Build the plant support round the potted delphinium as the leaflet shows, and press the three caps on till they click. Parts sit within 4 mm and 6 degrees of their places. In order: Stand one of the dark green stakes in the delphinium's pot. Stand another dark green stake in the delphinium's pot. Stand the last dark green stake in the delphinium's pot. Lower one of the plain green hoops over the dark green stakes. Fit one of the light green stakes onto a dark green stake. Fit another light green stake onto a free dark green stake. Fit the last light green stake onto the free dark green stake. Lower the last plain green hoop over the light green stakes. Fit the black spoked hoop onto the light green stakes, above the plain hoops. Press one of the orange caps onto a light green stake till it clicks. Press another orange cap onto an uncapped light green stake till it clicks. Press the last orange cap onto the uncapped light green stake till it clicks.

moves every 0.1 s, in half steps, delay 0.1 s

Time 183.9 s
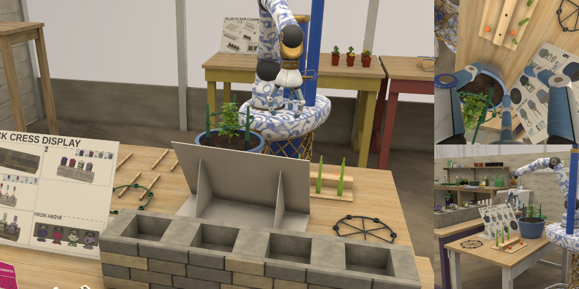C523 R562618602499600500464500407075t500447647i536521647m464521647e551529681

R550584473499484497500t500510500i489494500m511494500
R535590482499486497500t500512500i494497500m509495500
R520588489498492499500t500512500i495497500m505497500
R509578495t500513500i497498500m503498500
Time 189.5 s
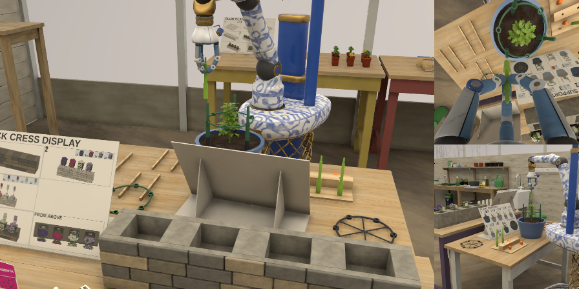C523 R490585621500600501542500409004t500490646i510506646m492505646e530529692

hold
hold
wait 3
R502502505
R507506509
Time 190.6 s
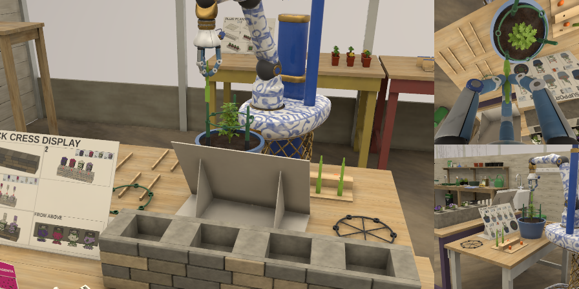C523 R492588624500600501542501409004t500490646i510506646m492505646e532528694

R498506499
R498508499
R498508499
R500508500
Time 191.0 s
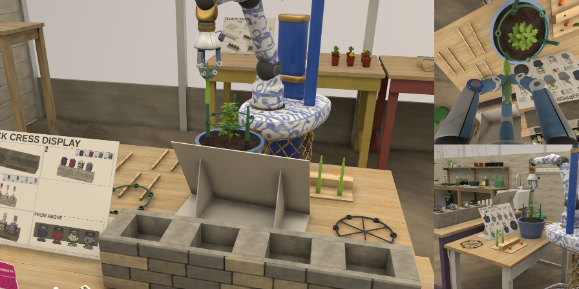C523 R491589623500600501542501409004t500490646i510506646m492505646e532528694

R500506500
hold
hold
hold
R500510500
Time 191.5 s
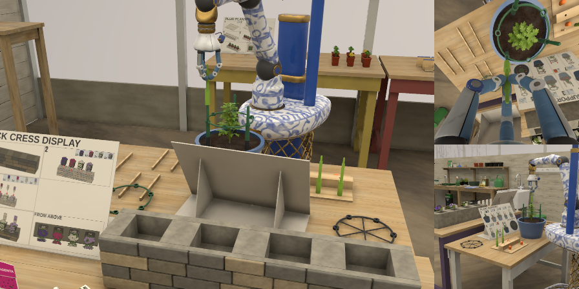C523 R491590623500600501542501409004t500490646i510506646m492505646e532528694

R500520500
R500524500
R500522500
R499516502
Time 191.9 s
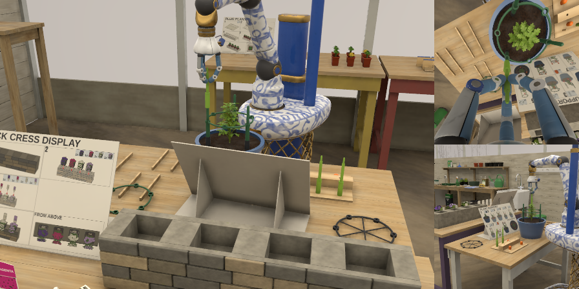C523 R491594623500600501542501409004t500490646i510506646m492505646e531528694

R500512500
R502506501
hold
hold
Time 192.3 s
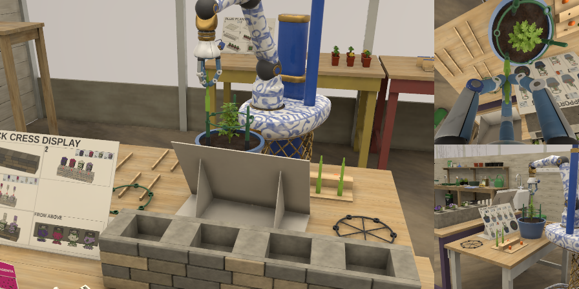C523 R491596623500600501542501409004t500490646i510506646m492505646e531528694

hold
Rt500506497i492494496m508496496
R500500500t500499500i499500500m501500500
R498498499i501500500m499500500
R498496499t500499500i501501500m499501500
R500482500t500499499i502501499m498501499
R502464501t500498499i502501499m498501499
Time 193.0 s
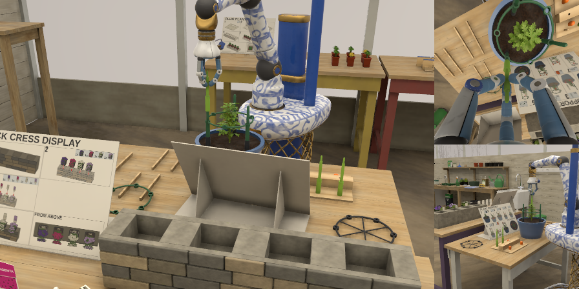C523 R491596623500600501542501409008t500488647i511507647m490506647e531528694

R502446501t500491500i508504500m492505500
R500438500t500487500i511506500m488507500e493504501
R504438500501502498500i509505501m489506501
R512444496501504498500t500494500i505503500
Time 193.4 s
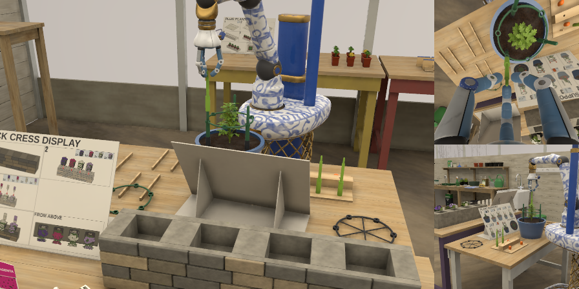C523 R492584623500600501542500409027t500478646i519511646m482511646e531528694

R534464490500510500500
R554486483500514500500
R576510477500518500500
R589530472500520500500
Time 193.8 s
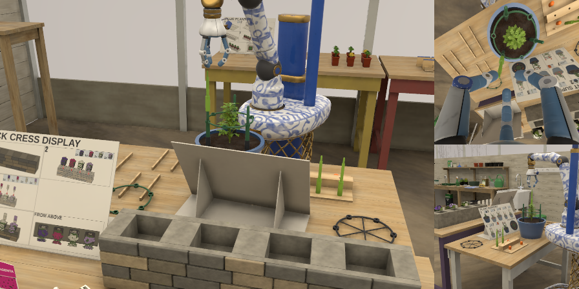C523 R500578621500600501535500406035t500474646i522513646m478513647e535527694

R596542470500520500500
R598548471498520499500
R596550470498520499500
R596552472498518499500
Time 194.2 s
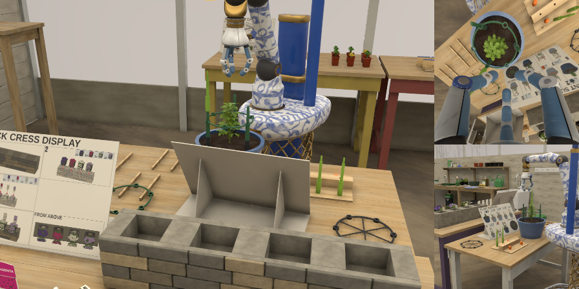C523 R518586615500600501522501402035t500474646i522513646m478513647e540526693

R594556471500518500500
R594558471500518500500
R594560471499516497500
R593560473499516497500
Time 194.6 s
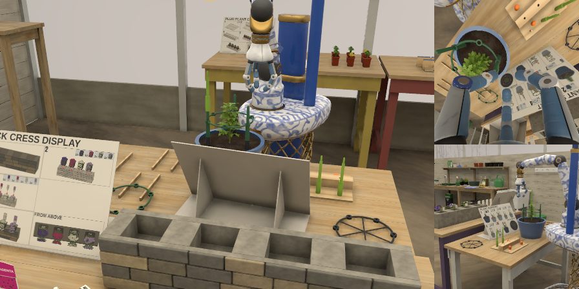C523 R540600608499600501507501400035t500474646i522513646m478513647e544527688

R591560472498516499500
R591562472498516499500
R591564472498516499500
R589564474498518499500
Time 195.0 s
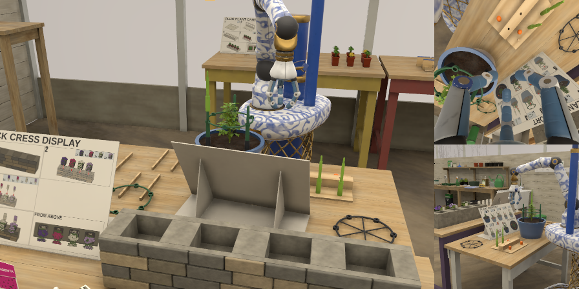C523 R557611603500600501496501400035t500474646i522513646m478513647e546530681

R587566473498518499500
R584570474498516499500
R582574473499516497500
R575576475498516499500
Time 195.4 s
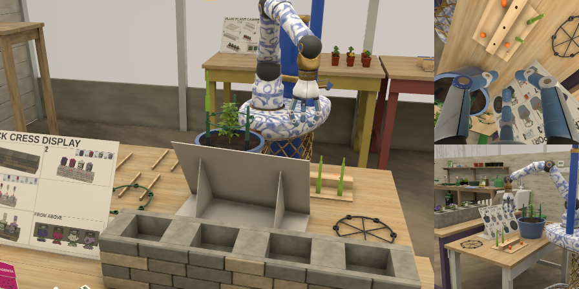C523 R578628596499600501482501402035t500474646i522513646m478513647e554538667

R560574481498512499500
R545570486498508499500
R525556491
R510540496
